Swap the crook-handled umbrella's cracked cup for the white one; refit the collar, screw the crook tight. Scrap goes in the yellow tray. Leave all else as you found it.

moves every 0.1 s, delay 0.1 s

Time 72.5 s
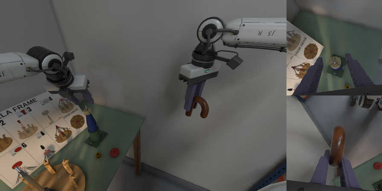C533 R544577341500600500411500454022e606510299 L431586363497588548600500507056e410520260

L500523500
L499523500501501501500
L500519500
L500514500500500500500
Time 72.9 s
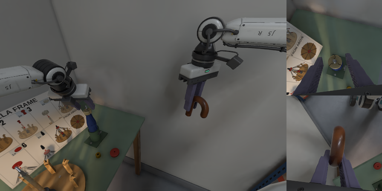C533 R544577341500600500411500454022e607510299 L431594363497587548600500505056e409524260

L500511500
L500506500
hold
hold
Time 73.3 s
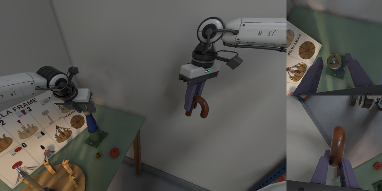C533 R544577341500600500411500454022e606510299 L431599363497587548600500505056e408527261

L500500500500500500476
L500500500
hold
hold
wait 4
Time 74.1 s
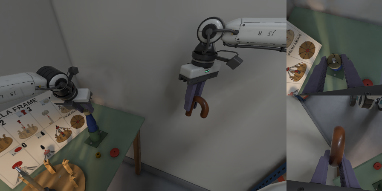C533 R544577341500600500411500454022e606510299 L431599363497587548600500505035e408527261

L500499500
L500495500
L500490500
L500485500
L500481500
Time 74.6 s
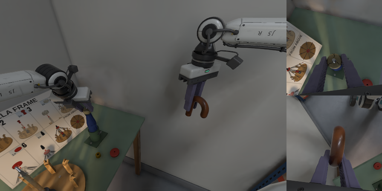C533 R544577341500600500411500454022e606510299 L431596363497587548600500505035e408526260

L500480500
L500481500
L500484500
L500488500
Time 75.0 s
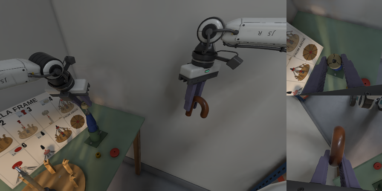C533 R544577341500600500411500454022e606510299 L431588363497587548600500505035e409522260

L500493500
hold
hold
hold
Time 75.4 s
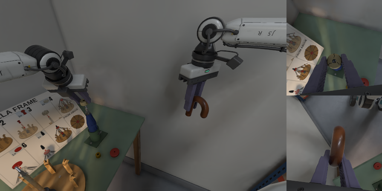C533 R544577341500600500411500454022e606510299 L431584363497587548600500505035e409521259

L495502496500499500500
L488505490500496500500
L478508482500493500500
L469511475500491500500
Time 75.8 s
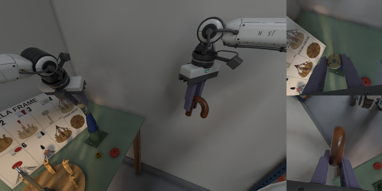C533 R544577341500600500411500454022e606510299 L427586360495587548600500509035e407520258

L462513470500489500500e474492476
L460515467499487500500e476492475
L459516466499487500500e477495475
L459516466499487500500
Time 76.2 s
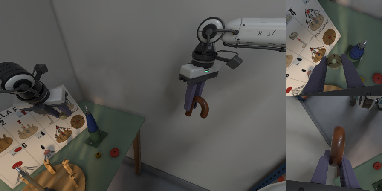C533 R544577341500600500411500454022e607510299 L413591349488587547597500524035e396517248

L459516466499487500500
L460516465499487500500
L460516465500487500500
L460517465500486500500
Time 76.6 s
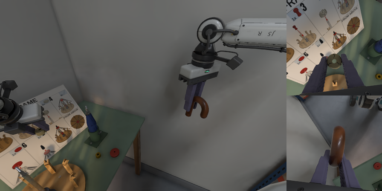C533 R544577341500600500411500454022e607510299 L395598333479587544590500543035e386517236

L460518465499486500500e483512474
L460518466499487500500e484514474
L461520466499487500500e486514475
L461520466500487500500e486519473
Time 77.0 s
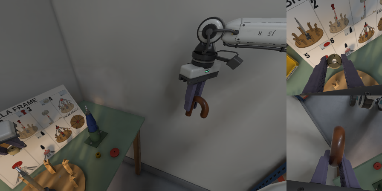C533 R544577341500600500411500454022e607510299 L375607316470588538578500563035e378522224

L461522467500487500500
L460523468500487500500
L460523471500487501500
L459524473499487501500e495518486
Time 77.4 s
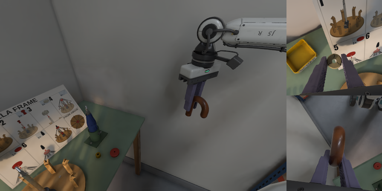C533 R544577341500600500411500454022e607510299 L357617302463588531564499577035e373529212

L457524475499487500500
L456523477500487500500
L459521479501488500500
L464518481500489501500
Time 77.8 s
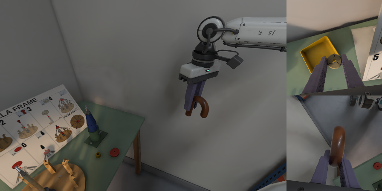C533 R544576341500600500411500454022e607510299 L338627291458588522547500588035e371536208

L473513487500492501500
L484507492500496500500
L493503496500498500500
hold
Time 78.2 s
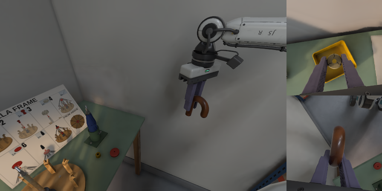C533 R544576341500600500411500454022e606510299 L328632285456588518538500593035e371540207

hold
L500504502
L499509503
L498517503
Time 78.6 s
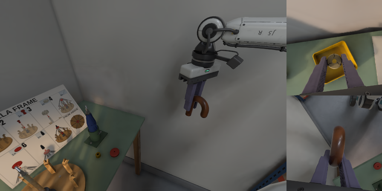C533 R544576341500600500411500454022e606510299 L327634286456588518538500593035e371540208

L498523503
L499523502
L500520501e502508510
L500514500e502503506
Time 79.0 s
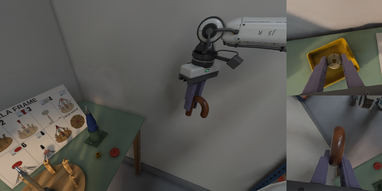C533 R544576341500600500411500454022e606510299 L327642287456588518538500593035e372544212

L500509500500500500510
L500505500
hold
hold
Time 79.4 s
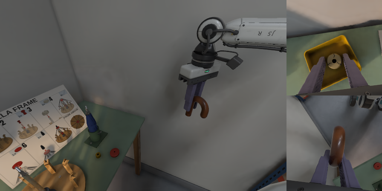C533 R544577341500600500411500454022e606510299 L327647287456588518537500593045e372546214

hold
hold
L500494500
L500487500
L500479500
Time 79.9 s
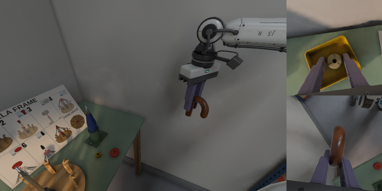C533 R544577341500600500411500454022e607510299 L327646287456588518537500593045e372546214

L500475500500500500511
L499479498
L498487494500498500500
L495492486500494500500
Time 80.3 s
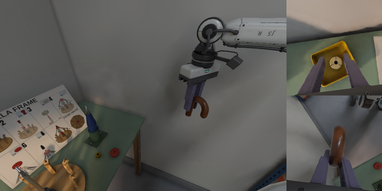C533 R544577341500600500411500454022e606510299 L326636286455588518537500593053e371542210

L491494476500491501500
L488495465500488502500
L485496456501485502500
L483498452501483502500
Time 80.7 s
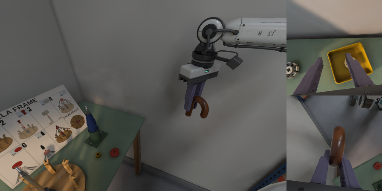C533 R544577341500600500411500454022e606510299 L322633274451587511522500598056e370540203

L483500450500483503500
L483501450499483503500
L483502451499483502500
L483504451500483502500
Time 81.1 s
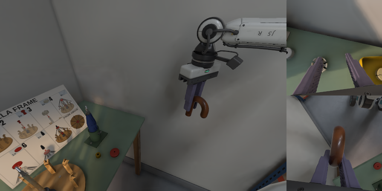C533 R544577341500600500411500454022e606510299 L314633252447585498496500600056e370541190

L483505451499483503500
L483507451499483503500
L484508452499483503500
L485510457499484502500
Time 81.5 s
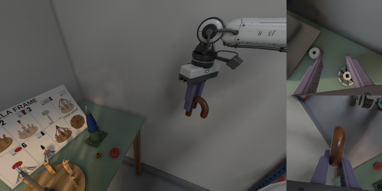C533 R544577341500600500411500454022e606510299 L307636230446582483470500595056e371543182

L487511464499487502500
L491509475499491501500
L495505485499494501500
L498502494
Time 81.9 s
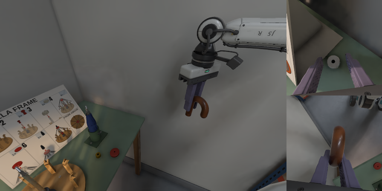C533 R544577341500600500411500454022e607510299 L302640216448581473454500589056e371544181

L499501498500499500500
hold
hold
L500503501500501500500
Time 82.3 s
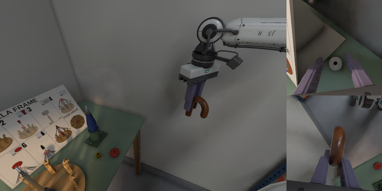C533 R544577341500600500411500454022e606510299 L301640215448581472452500588056e371545181

L500507501500502501500
L500512501499502501500
L500514501499502500500
L500512500500501500500
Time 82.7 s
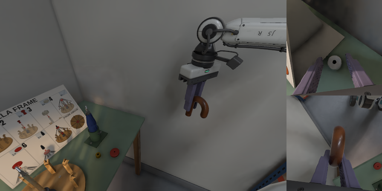C533 R544577341500600500411500454022e606510299 L301644215447580473454500589056e371546183

L500509500
L500504500
hold
L500500500500500500475
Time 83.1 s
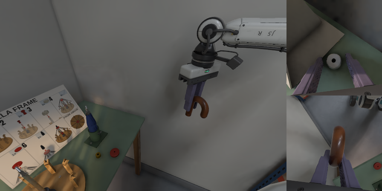C533 R544577341500600500411500454022e606510299 L301647215447580473455500589056e371547184

hold
hold
hold
hold
hold
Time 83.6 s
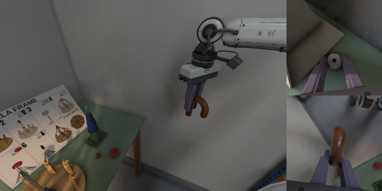C533 R544577341500600500411500454022e606510299 L301647215447580473455500589035e371547184

L500499500
L500495500
L500491500
L500486499
L500483500
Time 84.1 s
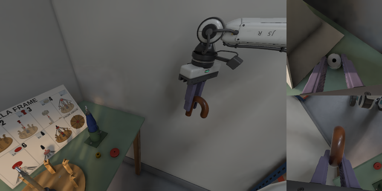C533 R544577341500600500411500454022e606510299 L301645215447580473455500589035e371546183

L500485500
L499489500
L499494500
hold
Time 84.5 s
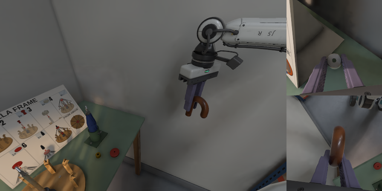C533 R544577341500600500411500454022e606510299 L301639215447580473455500589035e371545180

hold
L504498505500502500500
L509495511500504500500
L516490520500507500500
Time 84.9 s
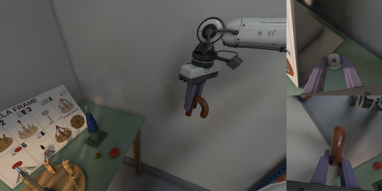C533 R544577341500600500411500454022e607510299 L302638216447580474456500590035e372544179

L523486528500511500500
L529483534500513500500
L531482538500514500500
L532481540500514500500
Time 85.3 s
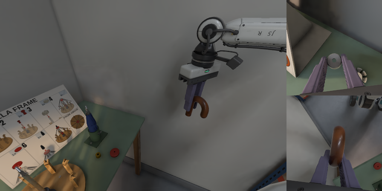C533 R544577341500600500411500454022e606510299 L310633225443580481468500595035e372543177

L532482540500514499500
L532481540500515499500
L533482539500515500500
L533482539500515500500
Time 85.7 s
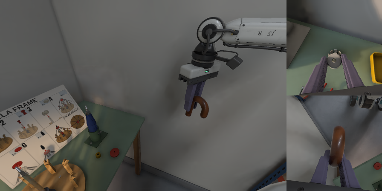C533 R544577341500600500411500454022e606510299 L324625243441580493489500599035e372542179

Re500500500 L533482540500515500500e497493517
L533483540500514499500e497491520
L534483540500514499500e497493520
L534483540500515500500e498495521
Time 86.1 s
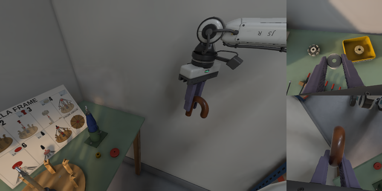C533 R544577341501600500411500454022e606510299 L341616263441580509515500599035e370540186

L534483540500515500500e499493524
L534483540500515500500e500492526
L534483539500515500500e501490525
L534484540500515499500
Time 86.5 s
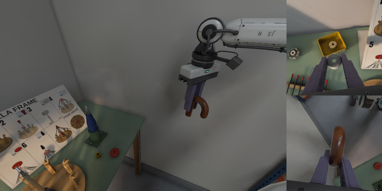C533 R544577341500600500411500454022e606510299 L354609278444580520534500594035e370537197

L534484540500514499500
L535484540501514500500
L535484540501515500500
L535485540500515500500e508490529
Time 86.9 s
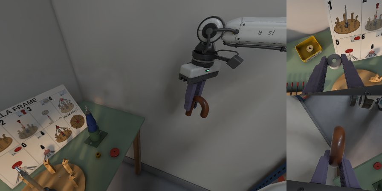C533 R544576341500600500411500454022e606510299 L372600298451580533557500582035e372533210

L535485540500515500500e510489530
L536485540501515500500e511490528
L536486539501515500500
L536486539500515500500
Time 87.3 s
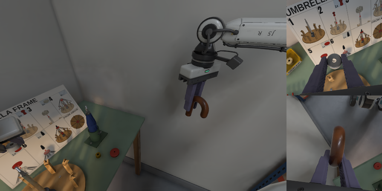C533 R544577341501600500411501454022e606510299 L386595314458580542572501569035e376529223

L536487540500515499500
L536488540501515499500
L536488540501515500500
L537489540501515500500e521495528
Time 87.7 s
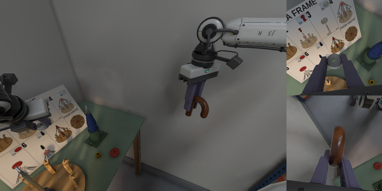C533 R544577341501600500411501454022e606510299 L404588334471581552587500549035e383527236

L537491540501515500500
L536492540501514500500
L535496538500514500500
L529499532501512500500
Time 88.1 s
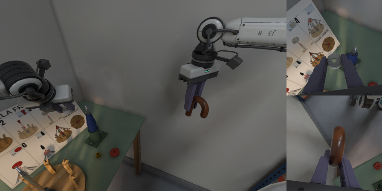C533 R544577341501600500411501454022e606510299 L420584352483581557596500528035e393526249

L522502524501509500500
L513506514501506500500
L506509507
L501512502
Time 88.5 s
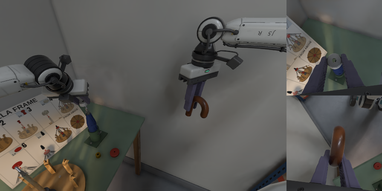C533 R544577341500600500411500454022e606510299 L431585363492580559599500514035e401529256

L500513500
L500508500
hold
hold
